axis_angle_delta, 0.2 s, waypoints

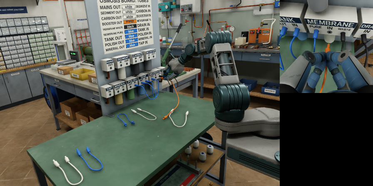R 697 -125 164, 72 9 -69, -40 -76 -52, 1, tips 0 -8 159, 10 0 160, 0 12 157, -12 0 157. Base. Camera -134 903 538, 69 -64 -34, -70 -71 -8

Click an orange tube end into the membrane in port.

position: 2.4 0.2 0.0; rotation: -0.36 -0.93 0.07 0.5; gripper: 0.0; thumb: 0.0 1.4 -0.8; index: -1.9 0.0 -1.1; middle: 0.0 -1.3 -0.7; ring: 1.4 0.0 -0.8
base: 0.0 0.0 0.0
